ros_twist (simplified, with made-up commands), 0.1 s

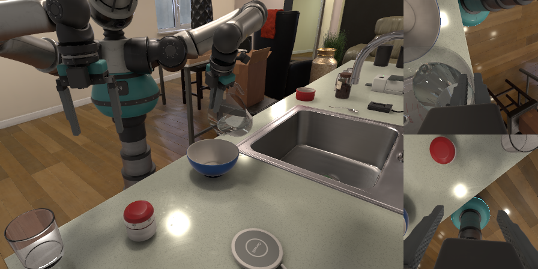R 399 33 213, 0 0 -100, 0 -100 0, 80. L 156 305 154, -38 -12 -92, -72 -58 37, 9. Camera 909 235 437, -89 3 -45, 6 100 -4

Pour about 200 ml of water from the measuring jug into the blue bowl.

right_twist: {linear: {x: 0.000, y: 0.000, z: 0.000}, angular: {x: 0.00, y: 0.00, z: 0.00}}
right_gripper: {position: 0.080}
left_twist: {linear: {x: 0.011, y: -0.005, z: 0.010}, angular: {x: 0.10, y: 0.21, z: 0.02}}
left_gripper: {position: 0.001}
